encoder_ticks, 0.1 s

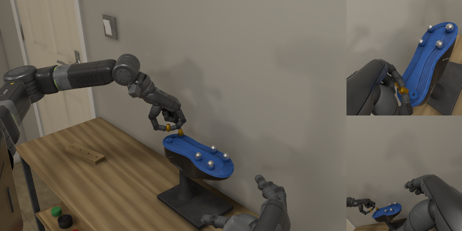R joints 38 38 -15 108 -77 53 -146, 462 -98 356, -21 95 -22, 93 27 25, 96, tips 15 -12 123, 21 106 124, 4 106 125, -13 107 122, -28 104 102. L joints 104 83 -94 105 84 -61 16, 464 422 232, 0 0 -100, -99 15 0, 4, tips 17 -33 106, 18 -60 108, 6 -45 63, -10 -43 56, -22 -41 50. Torso joints 300. Base. Camera 246 -622 785, 20 88 -43, 97 -24 -6
2482,2480,1882,3282,1177,2650,387,96,15,-12,123,21,106,124,4,106,125,-13,107,122,-28,104,102,3232,2997,976,3248,3002,1352,2226,4,17,-33,106,18,-60,108,6,-45,63,-10,-43,56,-22,-41,50,300,0,0,2048

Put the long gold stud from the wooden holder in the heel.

2482,2480,1882,3283,1177,2650,387,96,15,-12,123,21,106,124,4,106,125,-13,107,122,-28,104,102,3225,2999,972,3252,2997,1361,2229,0,18,-39,103,19,-53,104,6,-45,63,-10,-43,56,-21,-41,50,300,0,0,2048
